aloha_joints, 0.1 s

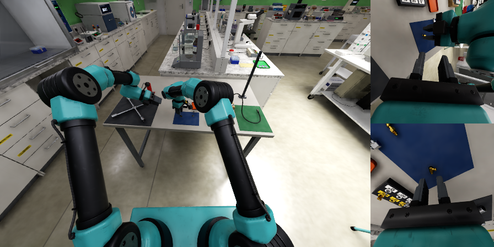R joints -24 63 70 -21 57 -24, 736 34 886, 1 2 -100, -87 49 1, 22. L joints 2 44 76 42 62 134, 712 166 994, 11 -83 -55, -43 -54 72, 32. Camera 50 -1 1500, 68 -1 -74, -2 -100 0
[0.033, 0.764, 1.321, 0.733, 1.076, 2.336, 0.34, -0.420, 1.091, 1.215, -0.359, 0.995, -0.419, 0.23]

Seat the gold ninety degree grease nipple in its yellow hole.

[0.087, 0.732, 1.363, 0.815, 1.146, 2.295, 0.34, -0.422, 1.112, 1.197, -0.362, 0.992, -0.415, 0.23]
